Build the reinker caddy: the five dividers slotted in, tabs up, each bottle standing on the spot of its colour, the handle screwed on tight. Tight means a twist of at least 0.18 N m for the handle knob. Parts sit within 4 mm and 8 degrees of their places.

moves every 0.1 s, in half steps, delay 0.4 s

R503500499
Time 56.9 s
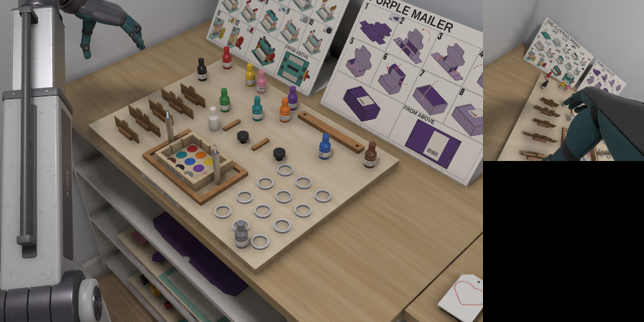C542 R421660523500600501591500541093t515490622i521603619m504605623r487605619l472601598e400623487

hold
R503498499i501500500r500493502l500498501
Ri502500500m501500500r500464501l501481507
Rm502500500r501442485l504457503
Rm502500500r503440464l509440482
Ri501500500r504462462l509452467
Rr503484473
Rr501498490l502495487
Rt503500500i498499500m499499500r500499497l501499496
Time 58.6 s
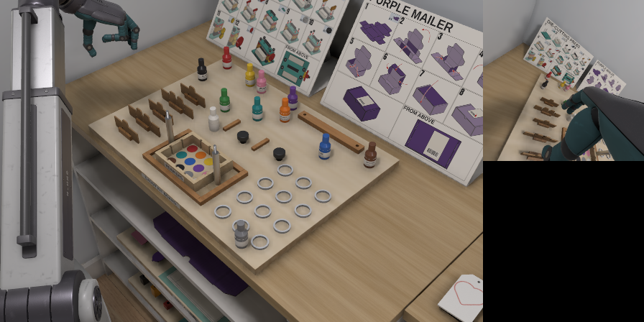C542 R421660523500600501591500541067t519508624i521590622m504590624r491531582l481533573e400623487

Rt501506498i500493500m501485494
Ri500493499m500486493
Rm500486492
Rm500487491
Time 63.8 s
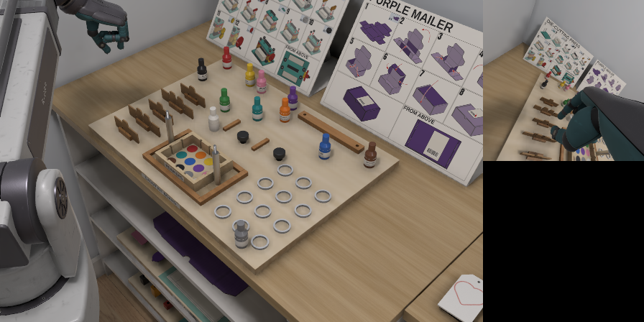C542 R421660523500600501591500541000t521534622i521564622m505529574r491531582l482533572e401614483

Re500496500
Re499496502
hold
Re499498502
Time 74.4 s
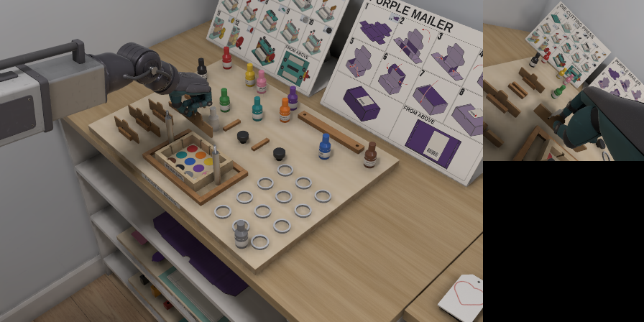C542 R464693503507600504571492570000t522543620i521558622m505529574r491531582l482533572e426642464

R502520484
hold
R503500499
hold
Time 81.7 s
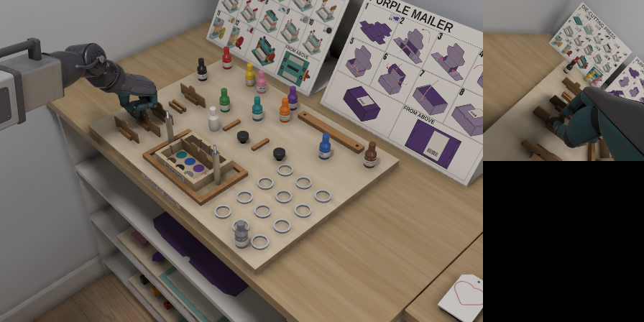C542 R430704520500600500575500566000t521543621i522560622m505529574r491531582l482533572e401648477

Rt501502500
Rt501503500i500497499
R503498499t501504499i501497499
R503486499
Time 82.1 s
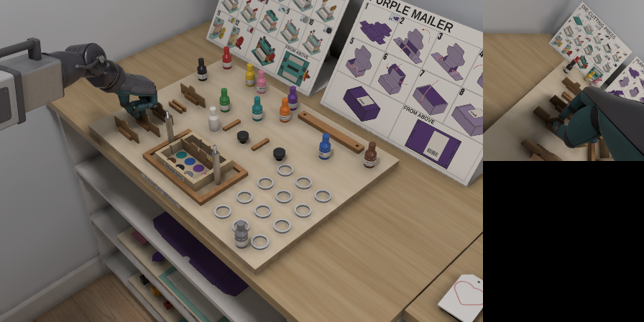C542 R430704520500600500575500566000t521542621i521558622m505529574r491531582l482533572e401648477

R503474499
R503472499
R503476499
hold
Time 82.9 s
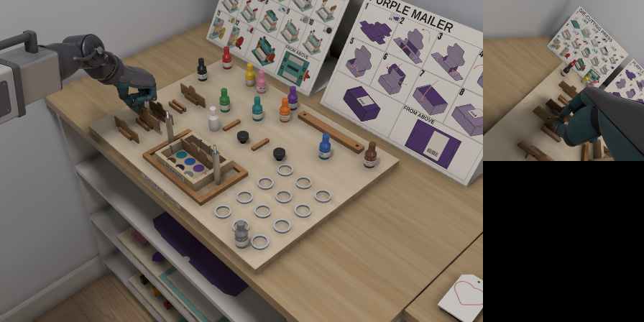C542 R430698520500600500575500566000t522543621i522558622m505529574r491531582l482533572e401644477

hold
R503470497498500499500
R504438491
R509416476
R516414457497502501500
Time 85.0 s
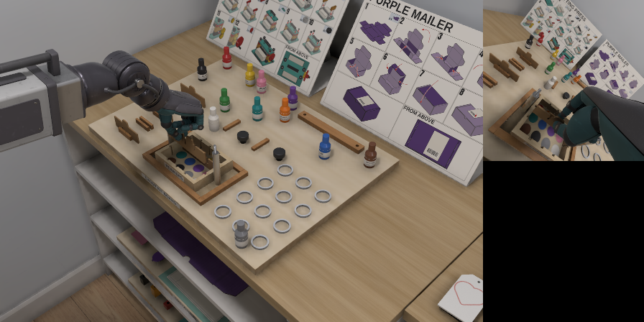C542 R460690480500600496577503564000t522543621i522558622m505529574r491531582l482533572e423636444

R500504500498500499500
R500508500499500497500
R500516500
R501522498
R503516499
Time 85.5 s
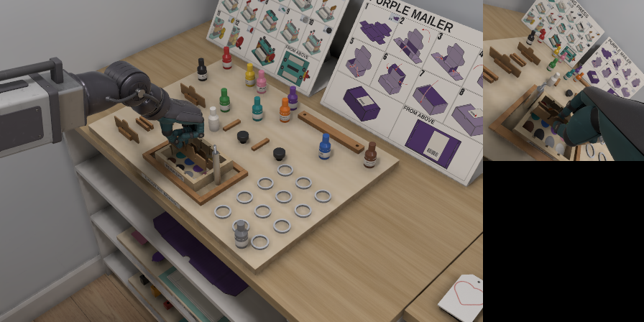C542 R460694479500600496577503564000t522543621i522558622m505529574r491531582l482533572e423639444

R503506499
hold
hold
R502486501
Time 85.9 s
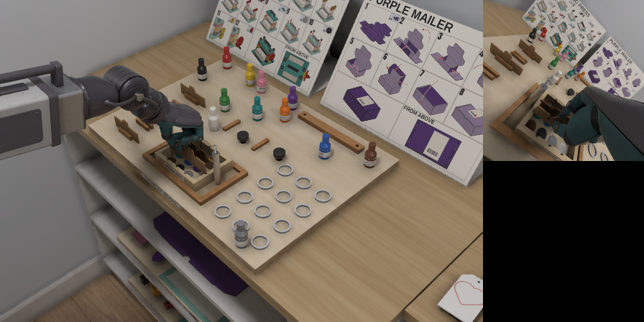C542 R459697480501600495577502564000t522543621i522558622m505529574r491531582l482533572e422641444

R502472501
R501478498
hold
R503500499
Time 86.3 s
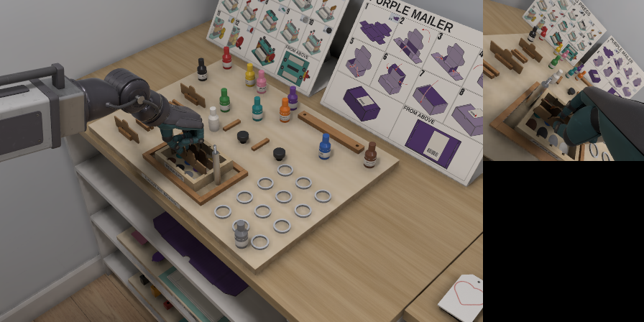C542 R459698479501600495577502564000t521543621i522558622m505529574r491531582l482533572e422642444

hold
hold
R503502499497500497500
R502508501496500494500
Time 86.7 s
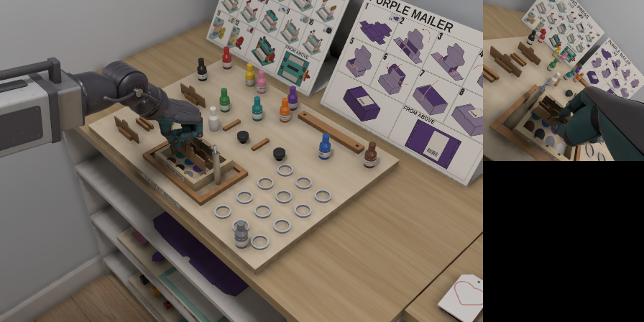C542 R459694480501600495577502564000t521543621i522558622m505529574r491531582l482533572e422639444

R502516501498500495500
R501522498
hold
R503506499
hold
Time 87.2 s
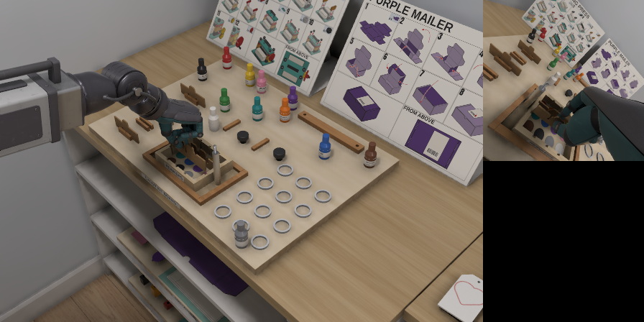C542 R459695480503600494577501564000t521543621i522558622m505529574r491531582l482533572e421640445

hold
R503510499
R503520499
R502524501
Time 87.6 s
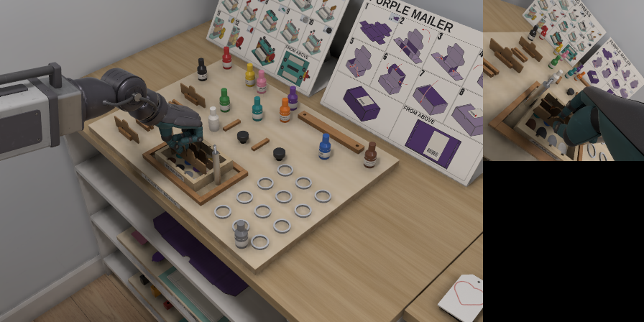C542 R459698480504600493577501564000t521543621i522558622m505529574r491531582l482533572e421642445

R502520501
R503512499
R503506499
hold
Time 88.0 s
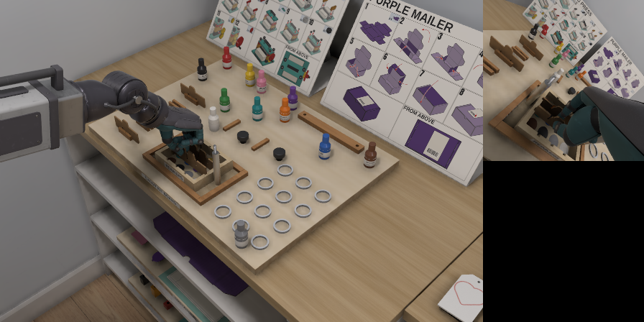C542 R459700480504600493577501564000t521543621i522558622m505529574r491531582l482533572e421644445

hold
Rt501492501i500503501
Rt503492501i499503501
Rt505492500
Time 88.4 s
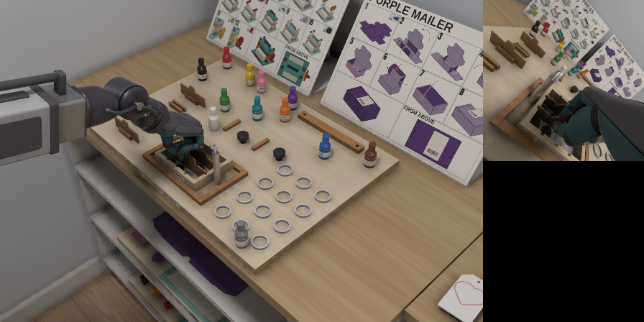C542 R460703480504600493577501564000t521543621i522558622m505529574r491531582l482533572e421646445

Rt500495500i499503500
Rt497498500i500503500
hold
Ri500503500
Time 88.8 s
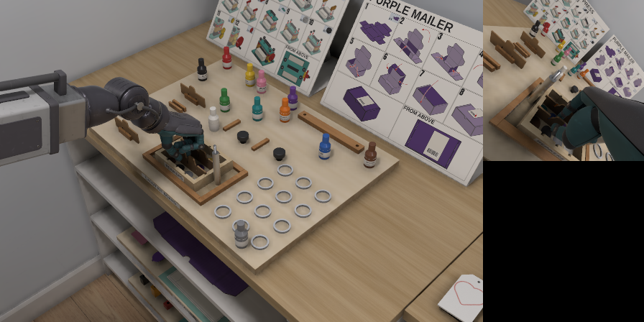C542 R460703480504600493577501564000t523537622i521561622m505529574r491531582l482533572e421646446

Rt499501500i500503500
Ri500502500
Ri500500501
Ri500499500
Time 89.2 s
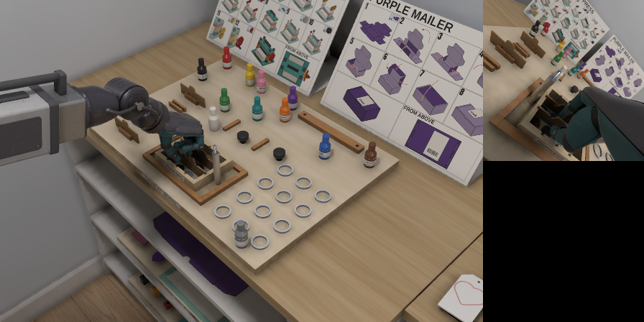C542 R460703480504600493577501564000t522534622i521563623m505529574r491531582l482533572e421646446

hold
hold
hold
hold
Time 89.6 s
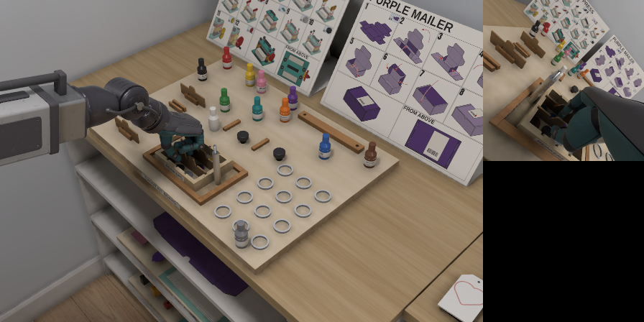C542 R460703480504600493577501564000t521534622i521566623m505529574r491531582l482533572e421646446

hold
R503470503
R506444513
R516450549501500503500
R526474585503498503500
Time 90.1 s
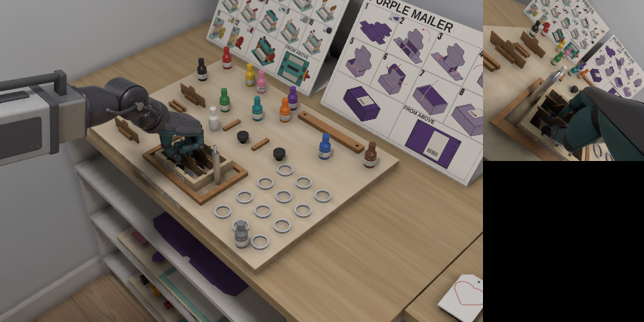C542 R460703480504600493577501564000t521535622i521565623m505529574r491531582l482533572e421646446

R529494603504498501500
R528502607504500501500
R521506608504500501500
R512506609506498502500
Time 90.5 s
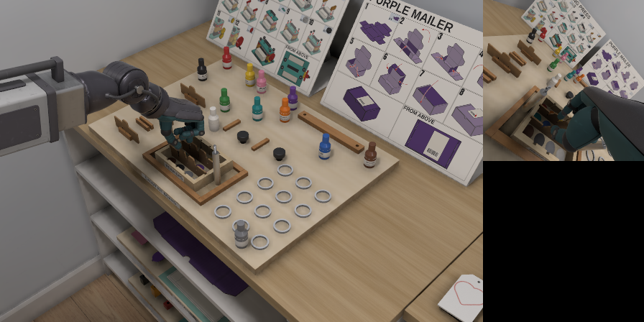C542 R461695484504600494577501564000t521535622i521565623m505529574r491531582l482533572e422640449

R499506609
R492504610504498501500
R484504609504498501500
R482506602506500502500
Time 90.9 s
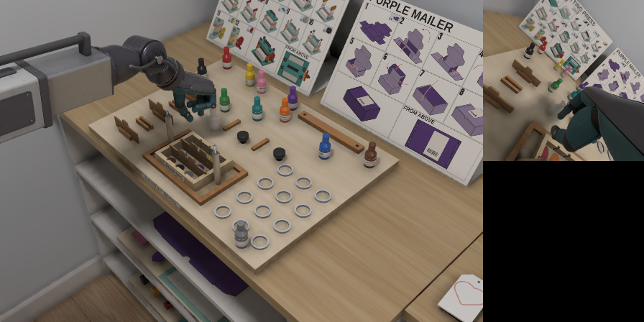C542 R466694507502600495577501564000t521535622i521565623m505529574r491531582l482533572e430640470

R485508578
R491510552
R495506524502498501500
hold
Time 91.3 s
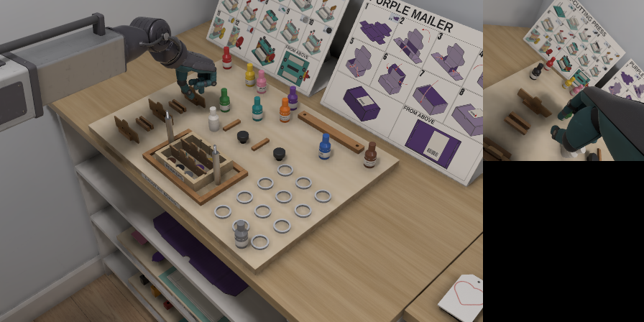C542 R464695531501600498576501565000t521535622i521565623m505529574r491531582l482533572e431641490

hold
hold
hold
R499516497
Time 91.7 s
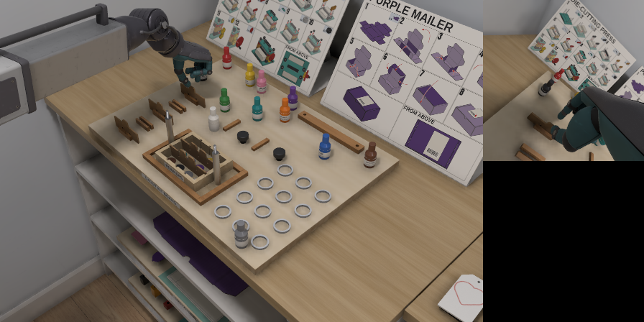C542 R461697543500600499576500565000t521535622i521565623m505529574r491531582l482533572e430643501

R497530497
R499532497
R501526498
R501516498
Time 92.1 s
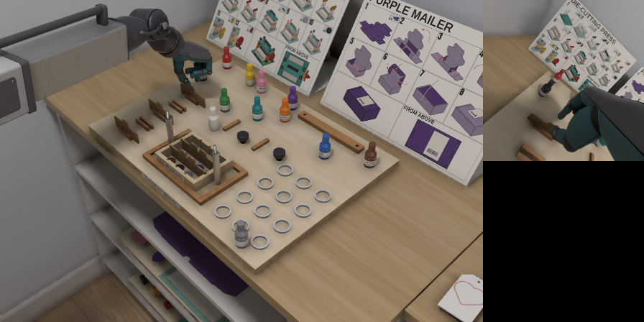C542 R461697543500600500575500566000t521535622i521565623m505529574r491531582l482533572e430643501

hold
hold
Rt500508499i500497500
hold
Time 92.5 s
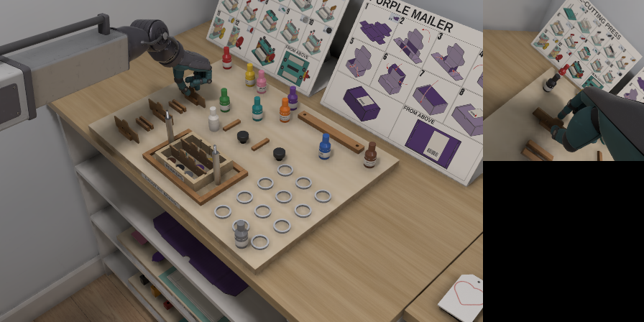C542 R461704543500600499575500566000t521535622i521565623m505529574r491531582l482533572e429649501

Rt500507499
Ri500496499
Ri500496499
hold
Ri500497500
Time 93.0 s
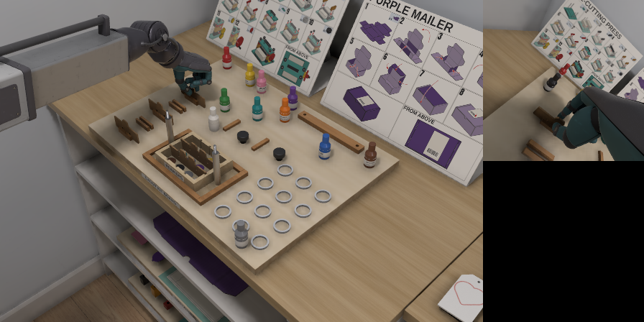C542 R461704543500600500575500566000t521541621i521562623m505529574r491531582l482533572e429649501

hold
Rt499502499
Rt501502499i500496499
Rt501503498i500495499
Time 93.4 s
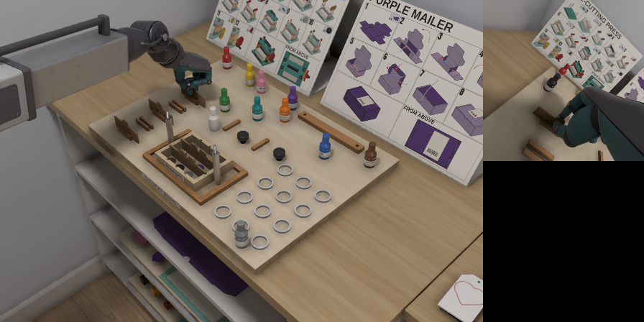C542 R461704543500600500575500566000t521542621i521559622m505529574r491531582l482533572e429649501

hold
Rt501504498
hold
R503486499
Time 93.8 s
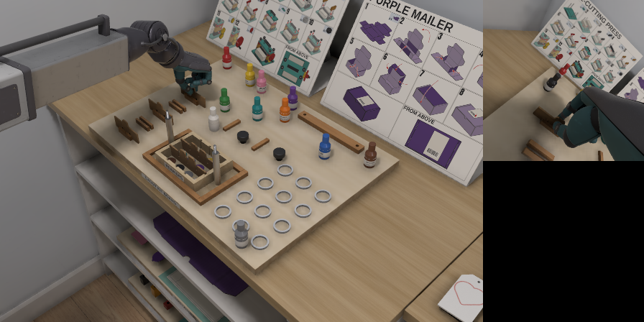C542 R461704543500600500575500566000t521542621i521558622m505529574r491531582l482533572e429649501

R503474499
R501472498
R501478498
R502486501
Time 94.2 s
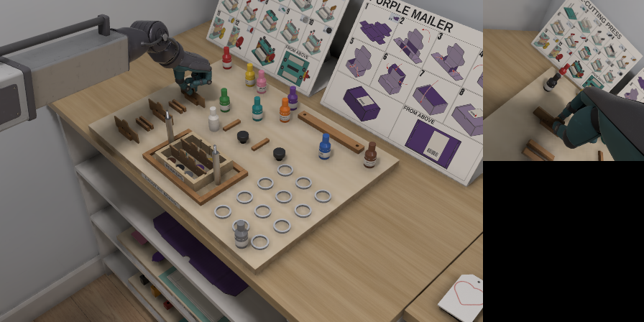C542 R461704543500600500575500566000t522542621i521557622m505529574r491531582l482533572e429649501

hold
hold
hold
R501474498502486501500
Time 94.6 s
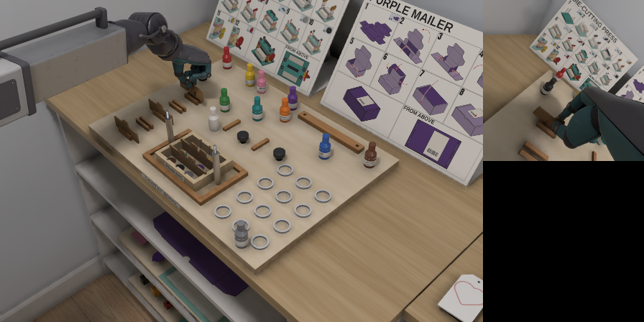C542 R461698543500600500575500566000t522542621i521557622m505529574r491531582l482533572e429645501

R501448498502474501500
R502434494500466500500
R503430493501462498500
R502432484501462498500
R502438471502462501500
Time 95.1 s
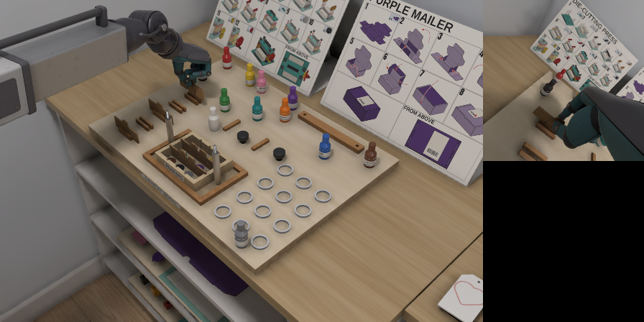C542 R461696543500600500573500568000t522542621i521557622m505529574r491531582l482533572e430643500

R501448458502462501500
R502460445500462500500
R501472436500462500500
R503486430500462500500
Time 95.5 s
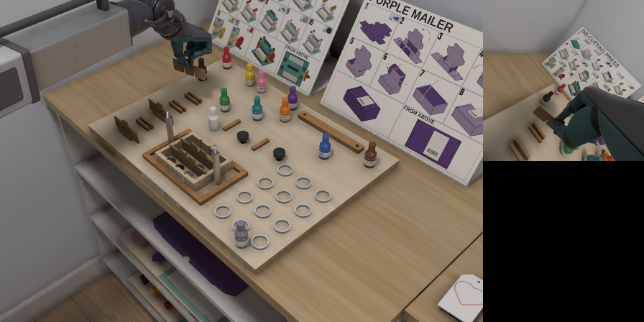C542 R461682541502600500553499585000t522542621i521557622m505529574r491531582l482533572e434631495

R504496429502462501500
R504498427502462501500
R502500426499462502500
R502502428499462502500
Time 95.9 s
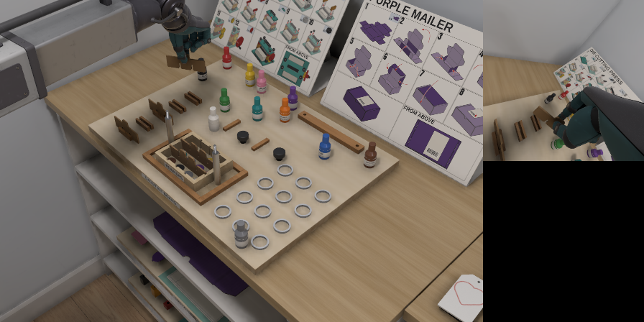C542 R460673531502600501527498596000t522542621i521557622m505529574r491531582l482533572e440623483

R502502428500460500500
R504502427500462500500
R504508429499462502500
R503518430499462502500
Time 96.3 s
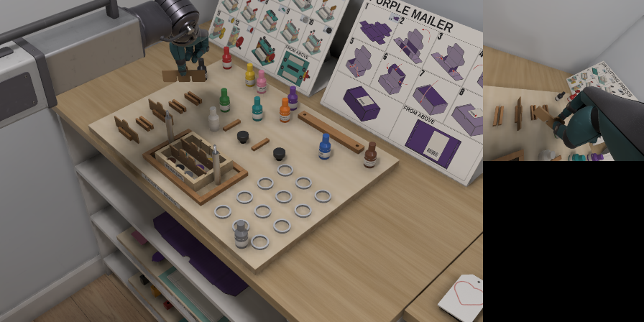C542 R461672516502600503500497600000t522542621i521557622m505529574r491531582l482533572e446623469

R503532437499462502500
R502544443499462502500
R503554458500462500500
R502562471498462499500
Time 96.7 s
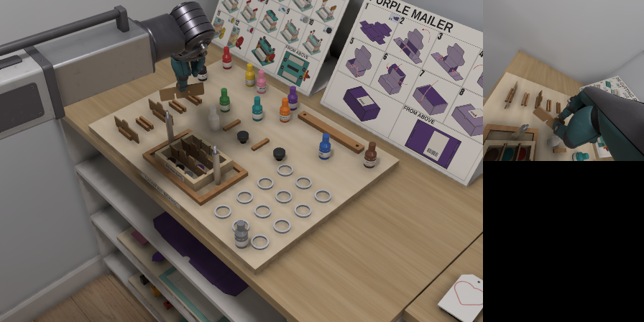C542 R461673501501600504472496596000t522542621i521557622m505529574r491531582l482533572e452623458

R502558484497468501500
R503548493499478502500
R501526498
R501510498500496500500
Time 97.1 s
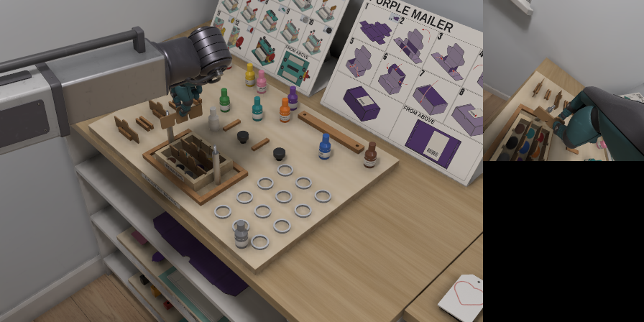C542 R461681490500600505447495585000t522542621i521557622m505529574r491531582l482533572e458631451

hold
hold
R501502498498500499500
R499506497
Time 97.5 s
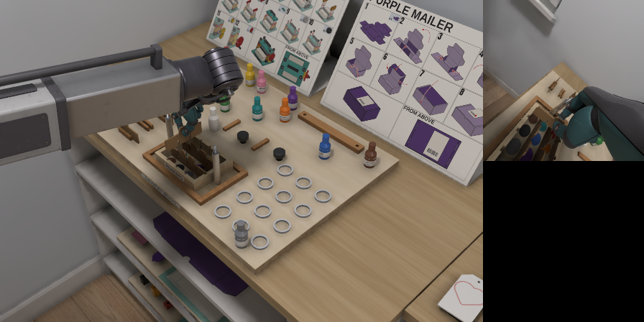C542 R461691488499600505433495574000t522542621i521557622m505529574r491531582l482533572e463639453

R499516497
R501524498500498500500
R503528499
R503526499
